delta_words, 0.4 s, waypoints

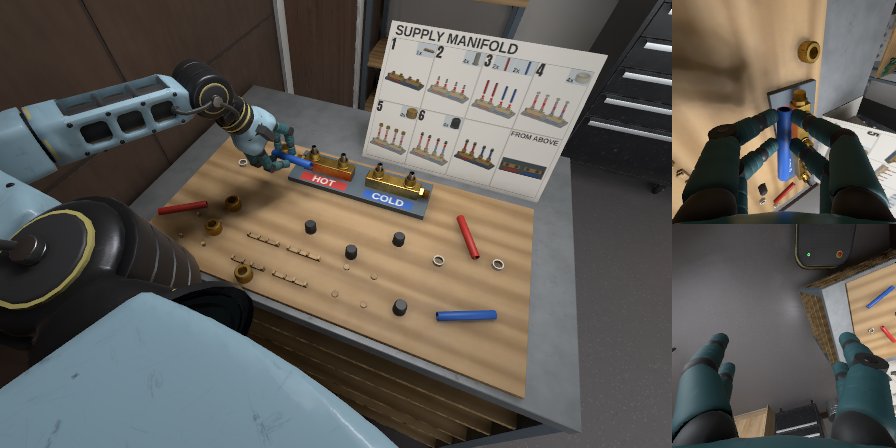R 504 202 -11, 0 100 0, -72 0 69, 112, tips 19 -66 131, 19 66 131, -19 66 131, -19 -66 131. L -114 453 524, 37 86 34, 42 -49 77, 10, tips 19 13 130, 19 -13 130, -19 -13 131, -19 13 131. Base. Head 44 53. Camera 563, 0 80 60, 100 0 0

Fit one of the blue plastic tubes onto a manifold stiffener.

R right 0t500500500i500500500m500500500r500500500 L right 42 up 41 tipaway 23 cw 18 tipright 5 close 10t500489496i500518491m500518491r500481491 B500500500
